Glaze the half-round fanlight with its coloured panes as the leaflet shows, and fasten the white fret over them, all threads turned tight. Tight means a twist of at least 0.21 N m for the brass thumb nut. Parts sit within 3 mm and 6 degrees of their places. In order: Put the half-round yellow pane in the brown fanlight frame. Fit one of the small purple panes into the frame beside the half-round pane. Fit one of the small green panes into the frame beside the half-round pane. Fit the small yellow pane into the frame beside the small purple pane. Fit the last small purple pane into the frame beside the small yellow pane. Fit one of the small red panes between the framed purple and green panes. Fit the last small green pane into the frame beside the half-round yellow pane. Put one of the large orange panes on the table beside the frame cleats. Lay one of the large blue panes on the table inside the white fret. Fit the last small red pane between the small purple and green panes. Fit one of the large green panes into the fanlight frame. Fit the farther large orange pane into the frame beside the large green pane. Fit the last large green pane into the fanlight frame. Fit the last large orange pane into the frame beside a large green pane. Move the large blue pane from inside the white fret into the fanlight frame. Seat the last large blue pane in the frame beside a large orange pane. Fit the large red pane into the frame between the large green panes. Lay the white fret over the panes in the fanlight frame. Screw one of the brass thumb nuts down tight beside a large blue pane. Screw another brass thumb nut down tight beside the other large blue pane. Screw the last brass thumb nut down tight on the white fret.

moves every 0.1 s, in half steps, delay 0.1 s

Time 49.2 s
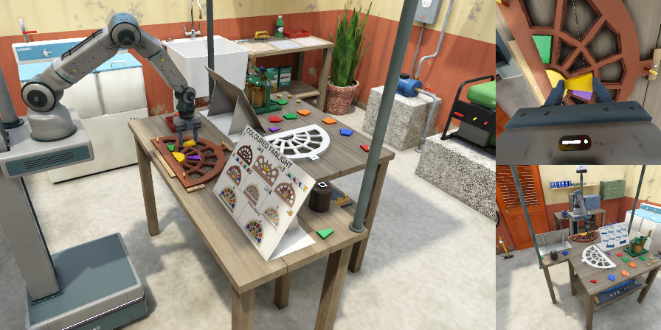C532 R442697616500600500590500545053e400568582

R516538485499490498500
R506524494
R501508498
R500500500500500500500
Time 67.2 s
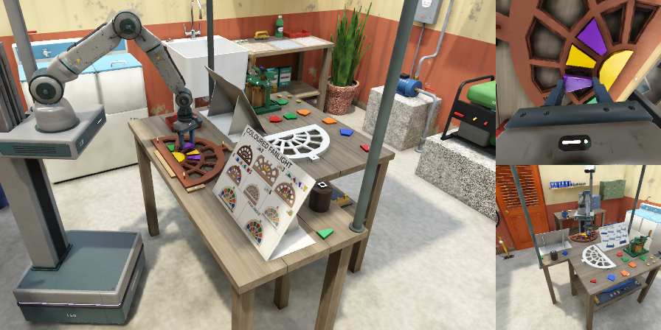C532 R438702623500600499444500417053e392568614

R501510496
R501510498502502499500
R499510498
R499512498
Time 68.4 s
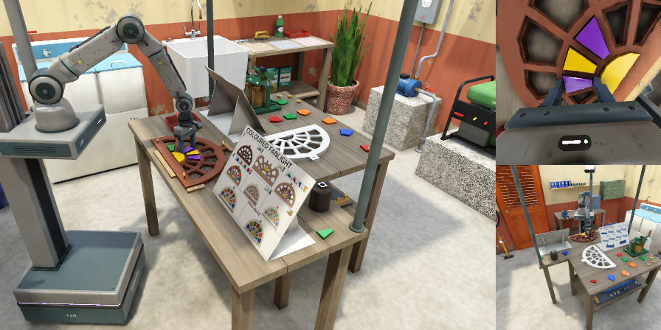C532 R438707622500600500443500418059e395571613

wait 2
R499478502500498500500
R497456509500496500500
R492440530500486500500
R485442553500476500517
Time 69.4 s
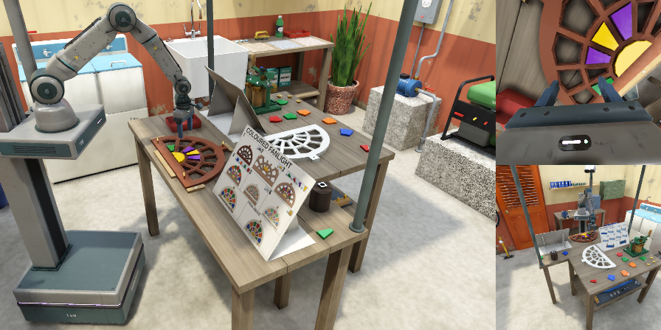C532 R433693642500600500473500404076e385562621

R476500593501448502500
R478500591500446500500
R477500589500446500500
R478500586500444500500
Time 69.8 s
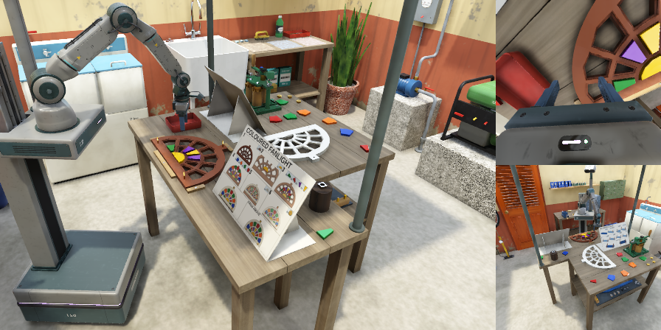C532 R429693658500600500506500400076e384564627

R478500586500444500500
R480500586500444500500
R478498586500444500500
R478500584500444500500
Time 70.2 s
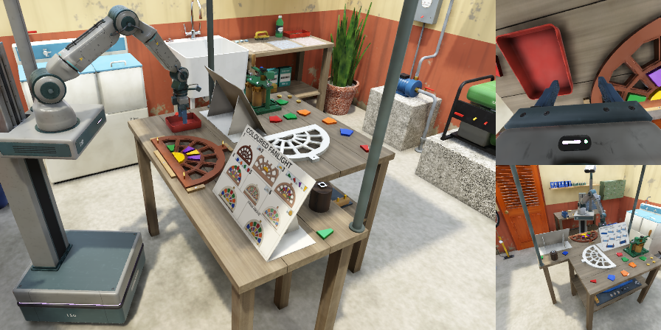C532 R424693678500600500548500412076e383569635

R478500586500444500500
R480500586500444500500
R479498588500444500500
R477500589500446500500
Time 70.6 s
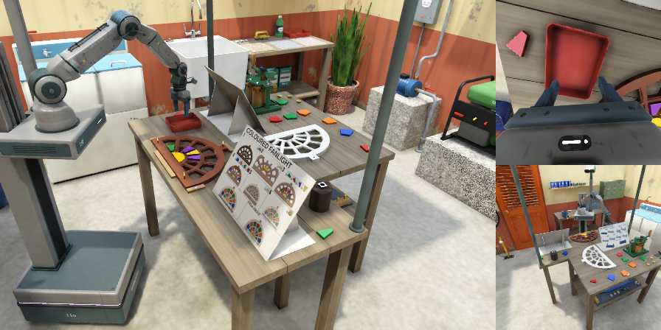C532 R420693695500600500579500438076e382575641

R476500591500448500500
R478502592500450500500
R476506593500452500500
R478510591502458499500
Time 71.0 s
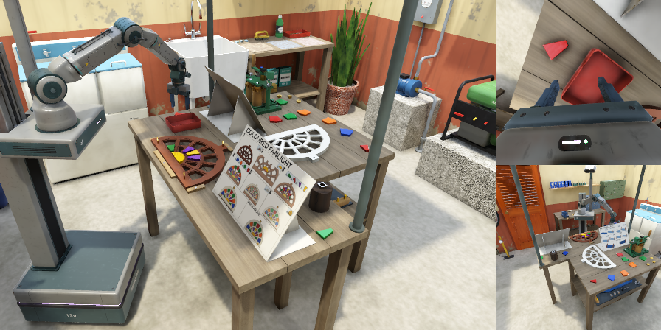C532 R415693714499600499595500470076e381585650

R480520579502464499500
R483528568500472500500
R489540545499482498500
R492540528502490499500
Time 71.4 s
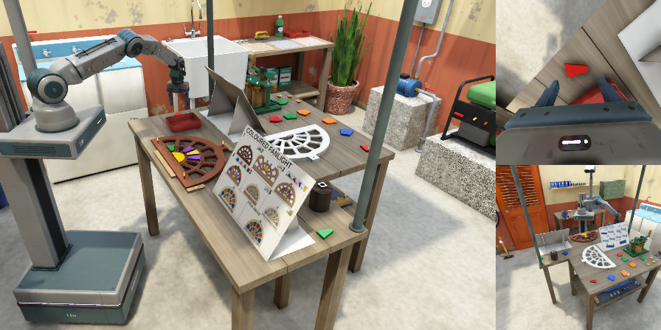C532 R412699728500600499600500490076e378599658

R497528511502496499500
hold
hold
hold
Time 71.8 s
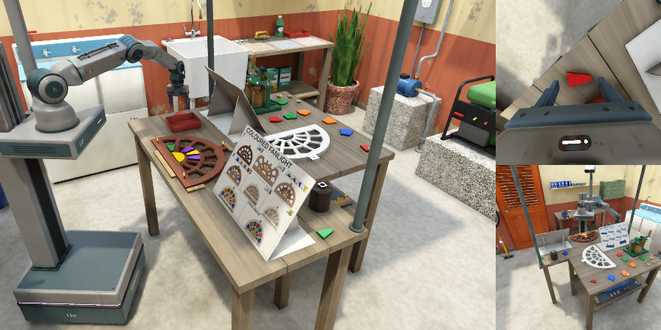C532 R412703730500600500600500492076e378602660

hold
R501512491500498500500
R502524487
R503534489
R501532496
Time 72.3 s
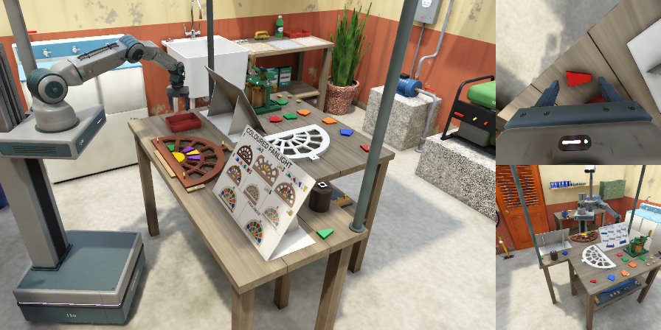C532 R412705728500600500600500493076e378603659

R500528500
R500520500
hold
hold
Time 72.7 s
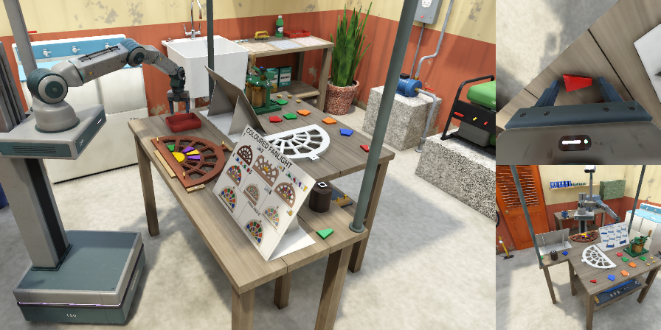C532 R412711728500600500600500493076e379607660

hold
R500500500500500500466
hold
hold
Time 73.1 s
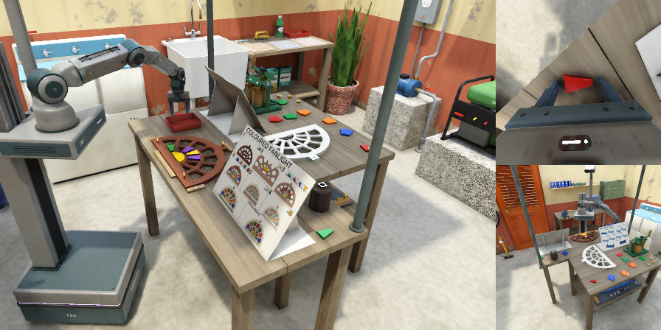C532 R412711728500600500600500493062e379607660

hold
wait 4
R499478498
R500454494500502500500
R497430476500512500500
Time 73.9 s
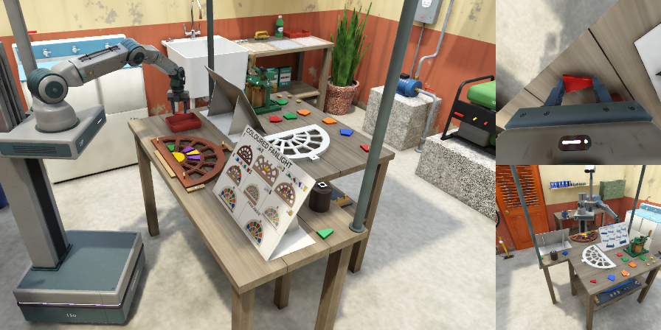C532 R412707728500600500600500493053e379603659

R492424454500522500500
R488434426500532500500
R484454407500538500500
R484476394501542502500
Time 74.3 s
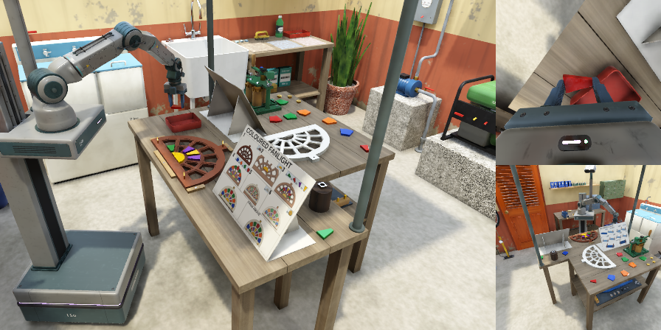C532 R410694714501600500596499473053e378582651

R484490394499544502500
R485498396499548502500
R487500397500550500500
R494500397500550500500
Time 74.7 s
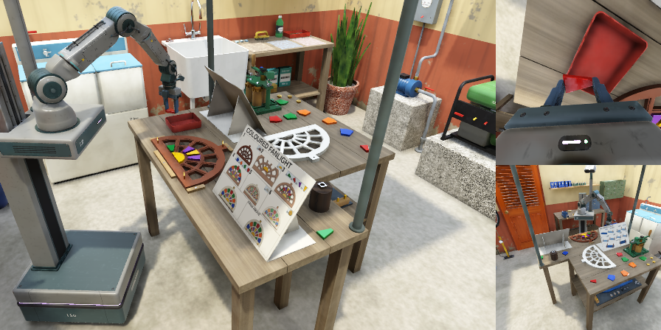C532 R407693693500600500582500443053e377569642

R500498399500550500500
R509500401498550501500
R513500400498550501500
R519500400500550500500
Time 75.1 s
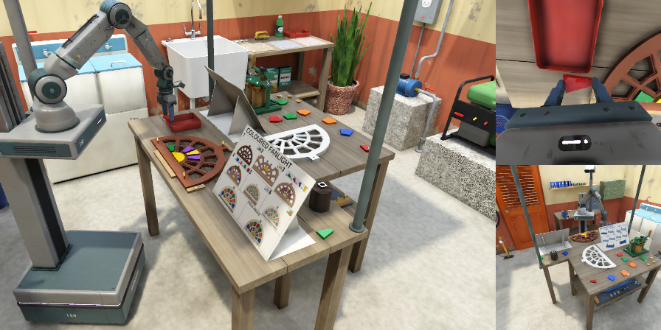C532 R408693673500600500557500418053e376561635

R526498402500550500500
R535500403501548502500
R540500406501548502500
R546502404500546500500
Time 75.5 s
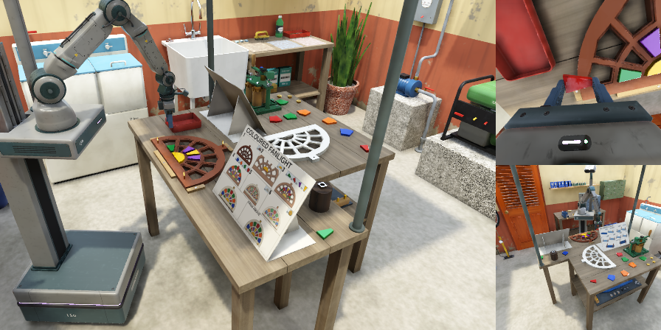C532 R413693655500600500529500404053e378558628

R548502404500544500500
R547506408500540500500
R544512413500534500500
R540524427499528498500
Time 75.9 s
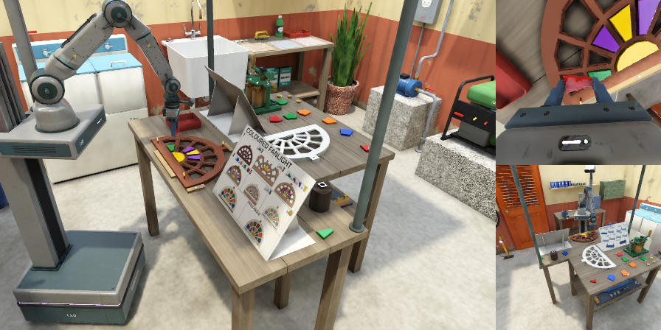C532 R424694634500600500497500400053e384559616

R532532442500522500500
R520538463500514500500
R510536478
R504524493
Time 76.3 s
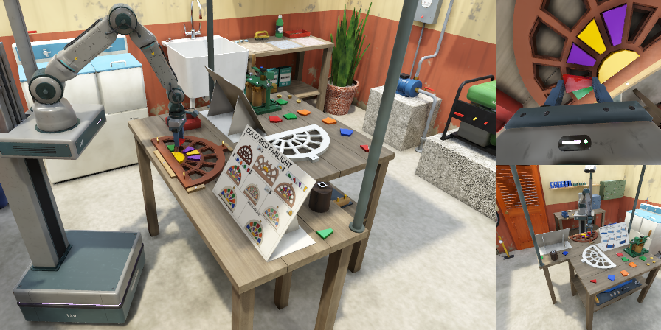C532 R428701626500600500486500401053e390564613

hold
R500500500
hold
hold
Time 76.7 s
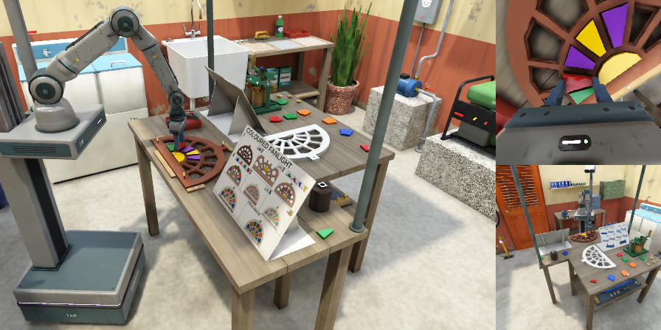C532 R429703625500600500486500401053e391565613

R500500500
R500504500500502500500
R500510500
R500512500
R500512500
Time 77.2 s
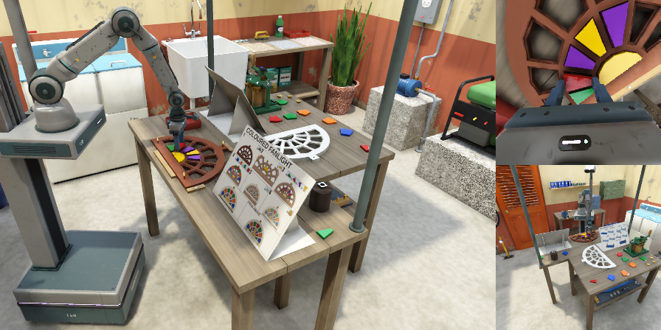C532 R429704626500600500485500401053e392566613

R500510500
R500512500
R500512500
R500510500
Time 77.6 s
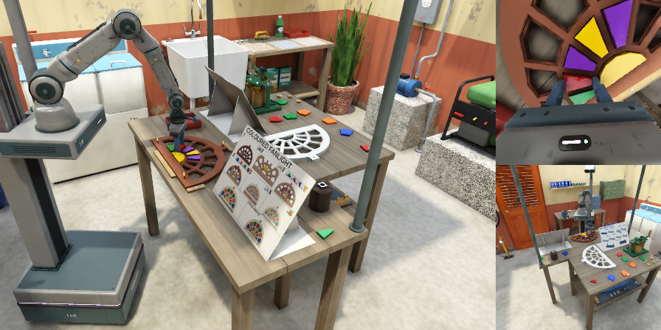C532 R429706626500600500485500401053e393568614

R500500500
hold
hold
hold
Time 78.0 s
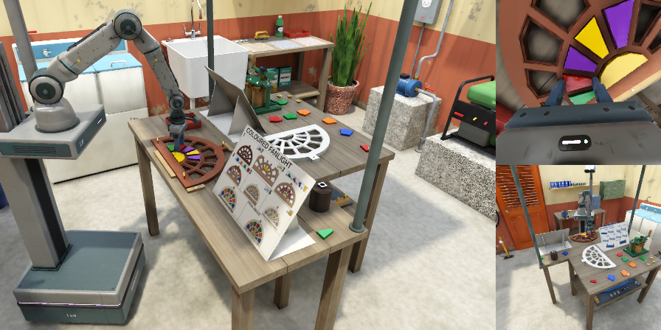C532 R429706626500600500485500401053e392568614

hold
hold
R500494500
R500490500
R500486500
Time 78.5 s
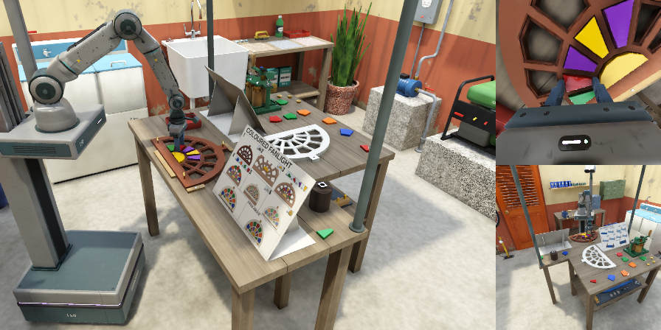C532 R429706626500600500485500401053e392568614

R500486500
R500490500
hold
hold
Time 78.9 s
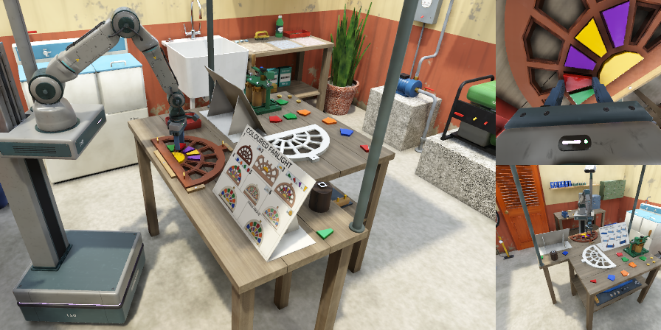C532 R429704626500600500485500401053e391566613

hold
R500502500
R502506499
R502510499
R502512499
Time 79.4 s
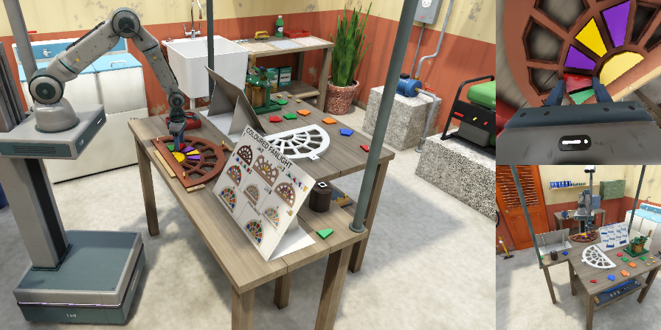C532 R429704626500600500485500401053e392567613

R500512500
R500510500
R500508500500500500510
R500506500500500500505
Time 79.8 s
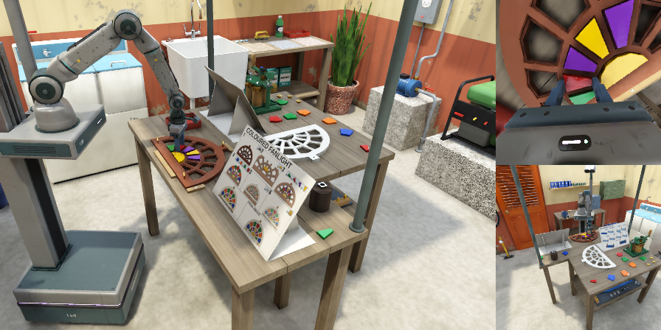C532 R429706626500600500485500401053e393568614

hold
hold
R499498498
hold
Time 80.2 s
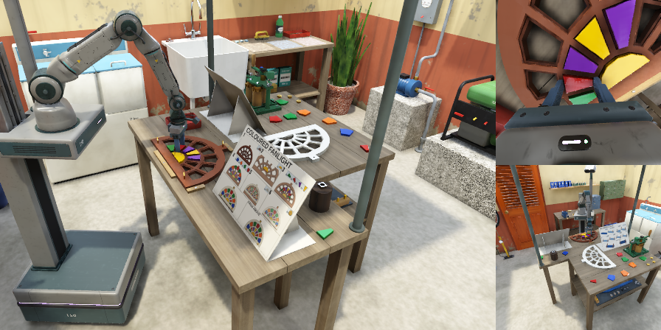C532 R429707626500600500485500401058e393568614

hold
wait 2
R499478498
R501454496
R505426484500504500500
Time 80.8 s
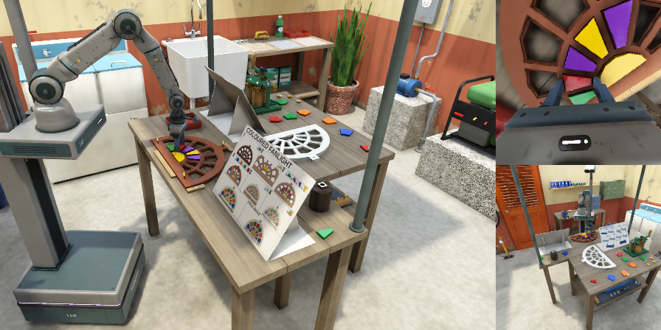C532 R429703625500600500485500401058e391565613

R511412469500510500504
R520402450500514500500
R524402436500516500500
R530404426500520500500
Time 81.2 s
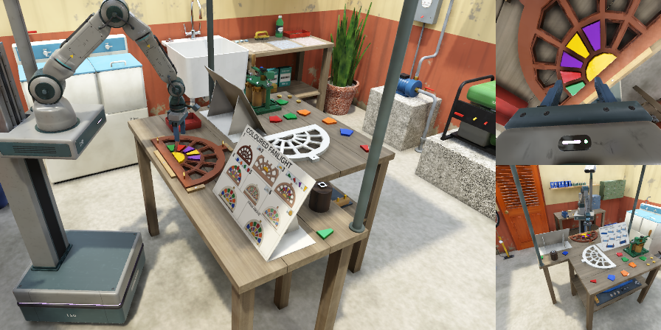C532 R433684616500600500477500403062e383553605

R532410421500522500500
R532412419501522502500
R533414417501522502500
R534414419500524500500
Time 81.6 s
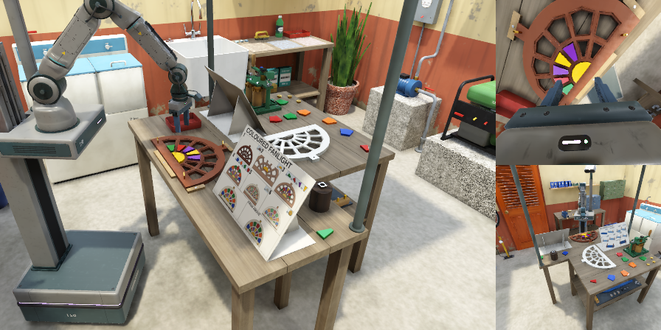C532 R439666600500600500462500408062e376546596

R532414419498524501500
R532414419498524501500
R534414419500522500500
R533414417500522500500
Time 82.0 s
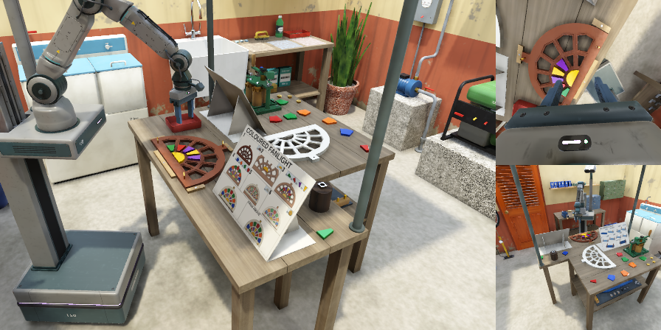C532 R446648584500600500447500415062e372542590

R531416417500520500500
R529420424500518500500
R528428433500514500500
R524438442500510500500
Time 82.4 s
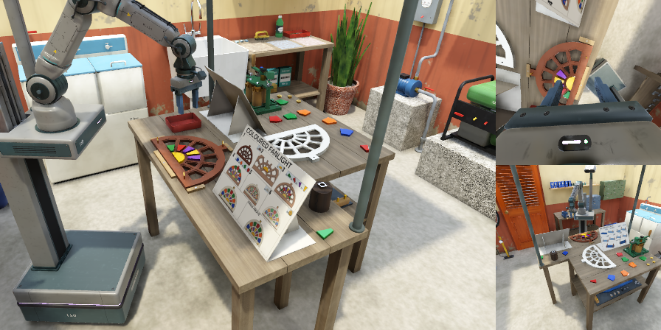C532 R452632568500600500437500423062e371542585

R519450452500508500500
R510470472
hold
hold
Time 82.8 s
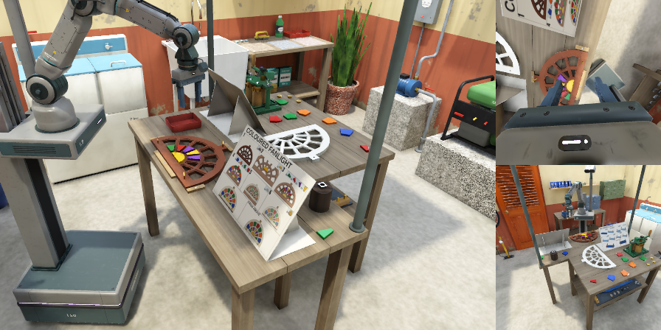C532 R455625561500600500434500425062e372543583

hold
hold
hold
B506500494
B517500484
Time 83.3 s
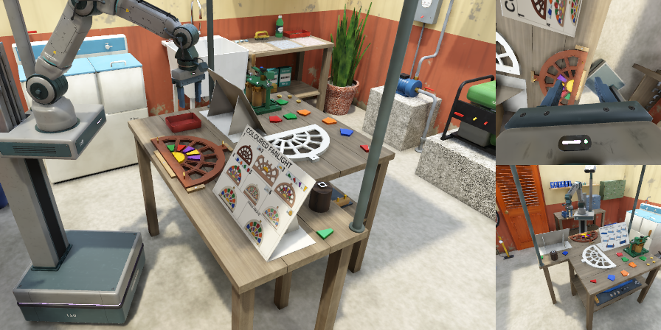C532 R455625561500600500434500425062e373543583

R504502499 B531499470
R507504496 B543498458
B553497448
R501500496 B560497443
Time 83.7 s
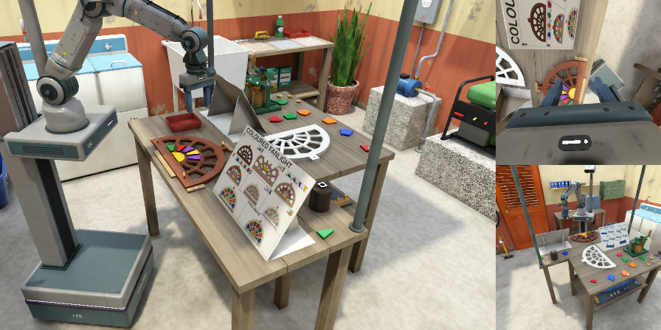C532 R467625544500600500426500433062e388543574

B565496438
B569496435
B569496434
B566496438
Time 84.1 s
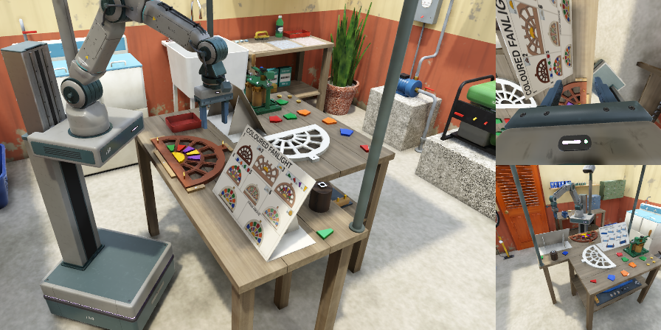C532 R484625512500600500415500447062e411543556

R498500501 B561496442
B554497450
B544498460
B532499471
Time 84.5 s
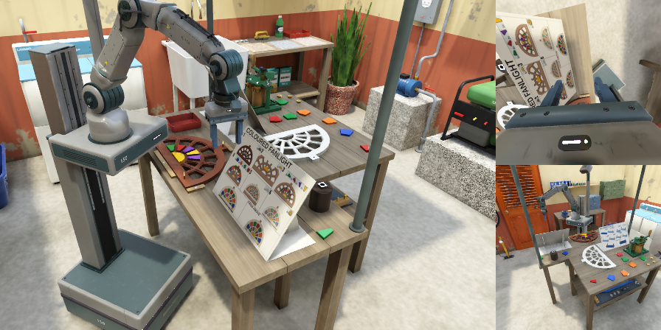C532 R493626483500600500408500461062e427543538

B520499482
R499498504 B509499495
B509500509
B517500525
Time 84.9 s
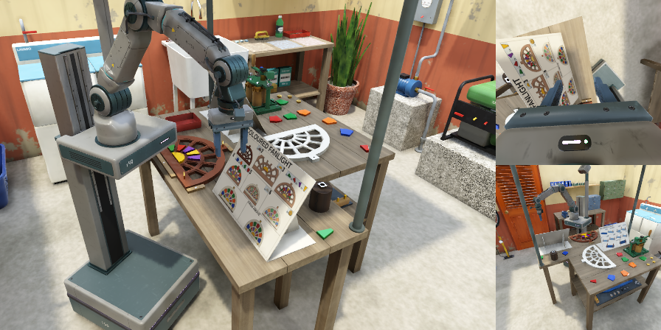C532 R495625477500600500407500463062e431543534

R502500501 B530501541
B541502556
R505500503 B550503568
B555504576
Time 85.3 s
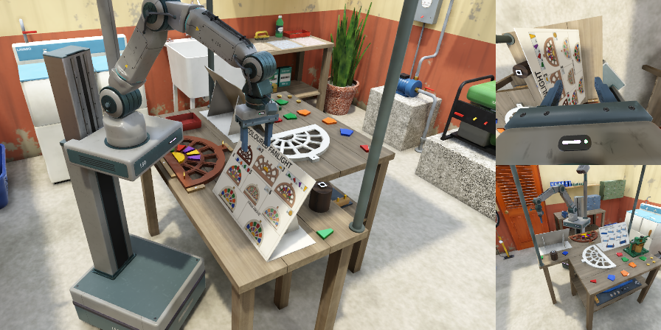C532 R521625490500600500413500450062e450543537

B558504579
B558504579
B556504574
B550504568
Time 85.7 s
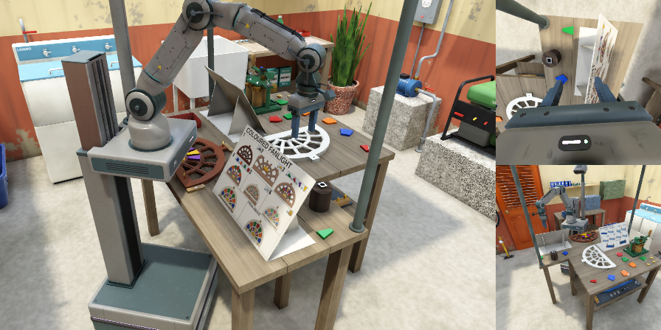C532 R553625512500600500424500435062e471543543

B542503557
B531502542
B520501525
R497498497
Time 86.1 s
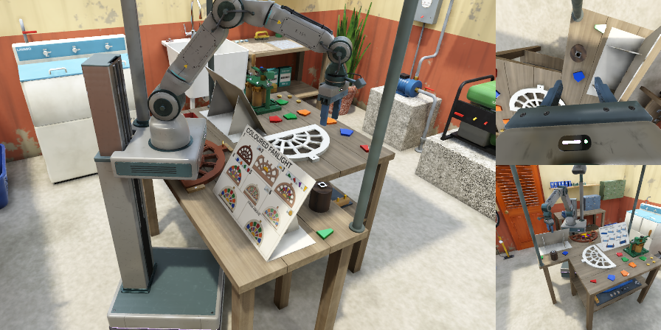C532 R576625536500600500435500424062e492543555

R496498495
hold
hold
hold
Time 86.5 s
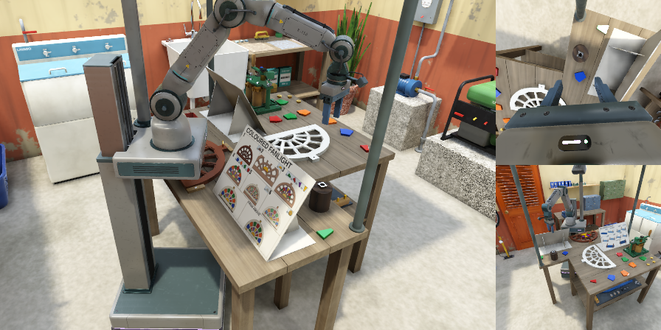C532 R575625535500600500435500424062e492543554

hold
hold
R501516489500502500500
R501536477
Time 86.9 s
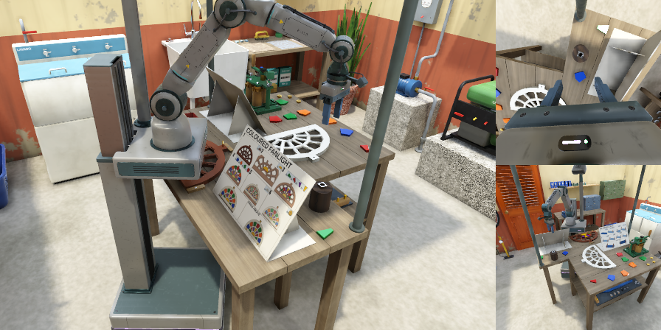C532 R575626534500600500435500424062e493543554

R501560462500506500500
R500576452500508500500
R501592443500510500500
R502600439500512500500
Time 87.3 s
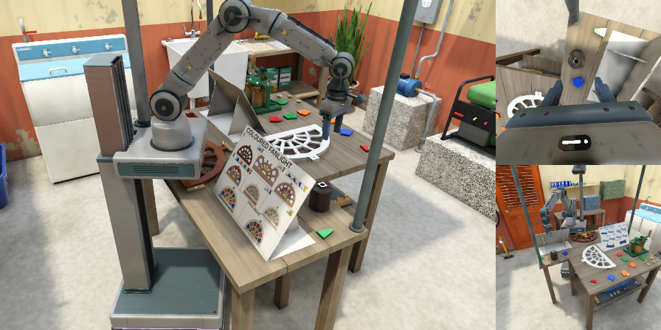C532 R576641525500600500431500427062e498548550

R501602435500514500500
R501602435500516500500
R501602435499516498500
R503604436499516498500
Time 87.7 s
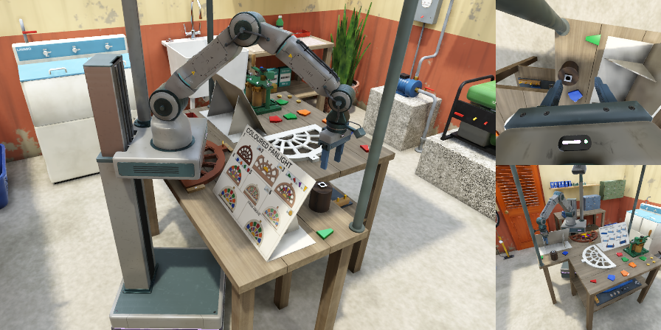C532 R576662512500600500424500435062e507557543

R501602437499516498500
R502602439500516500500
R501600443500514500500
R501596449500512500500
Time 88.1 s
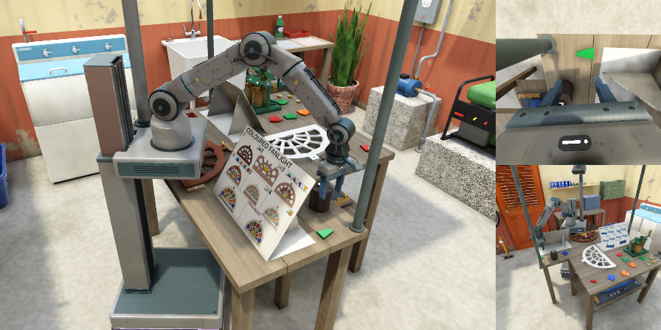C532 R576683500500600501417500444062e515571535

R501586462499508498500
R499576471498506499500
R499564484
R501552489500502500500
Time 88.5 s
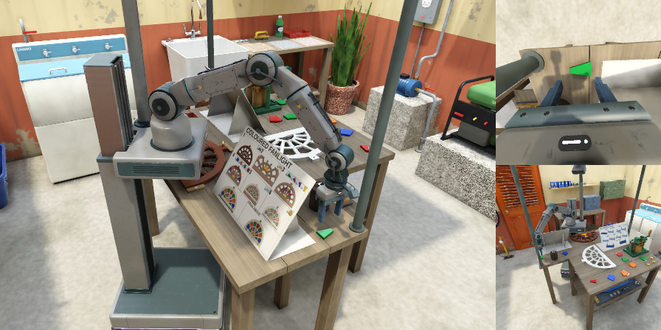C532 R576699493500600500415500448062e519582530

R501530496
hold
hold
hold
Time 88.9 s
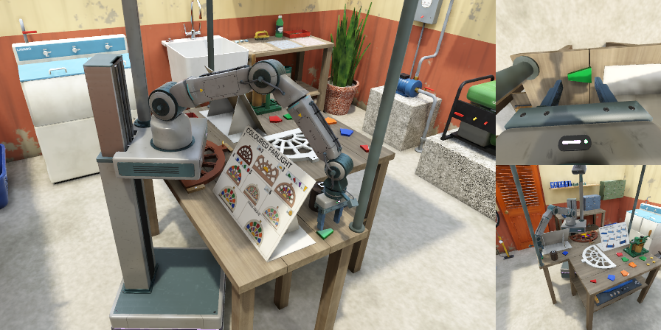C532 R576703493500600500414500448062e520585528

R498514499
R498530499500502500500
R496538499
R498534499
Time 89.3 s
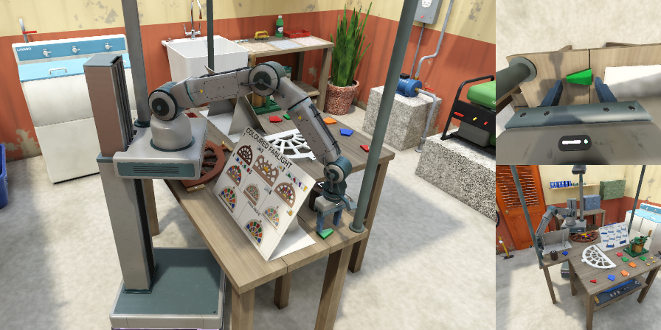C532 R575706493500600500414500449062e521587528

R498526499
R500520500
hold
R500504500
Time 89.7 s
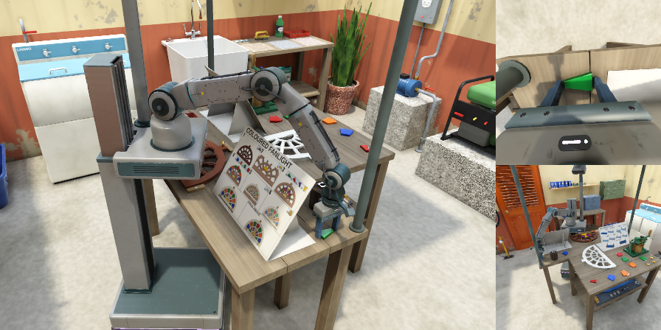C532 R575711493500600500414500449062e522591527

R500500500
R500500500500500500480
hold
hold
